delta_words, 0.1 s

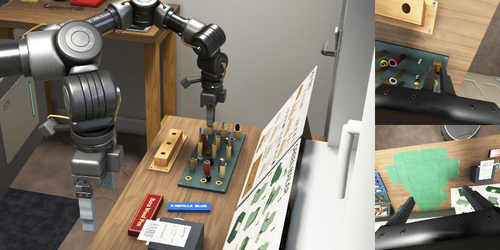R -150 639 837, 0 100 0, 14 0 99, 110. L 81 964 1700, 0 100 0, 26 0 96, 13. Base. Camera 1022, 0 50 87, 100 -1 0

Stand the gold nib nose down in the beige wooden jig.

R right 0 L left 2 up 29 near 1 tipaway 0 close 13 B500500500
